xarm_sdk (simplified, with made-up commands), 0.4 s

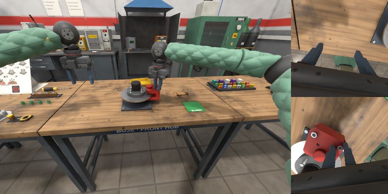R 721 -140 119, 0 0 -100, -74 -68 0, 20. L 683 259 191, 0 0 -100, -6 -100 0, 80. Base. Head -6 31. Camera 151 -8 409, 85 -9 -53, -10 -99 0
right.set_servo_cartesian([720.6, -140.1, 118.8, 179.9, -0.1, -47.5])
right.set_gripper_position(157)
left.set_servo_cartesian([683.0, 259.1, 191.2, -179.9, -0.1, -3.7])
left.set_gripper_position(622)
base.move(0.0, 0.0, 0.0)
head.move(-5.8, 31.2)

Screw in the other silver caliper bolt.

right.set_servo_cartesian([720.4, -140.7, 118.7, 179.8, 0.0, 3.4])
left.set_servo_cartesian([683.2, 258.9, 191.0, -179.9, -0.1, -3.7])
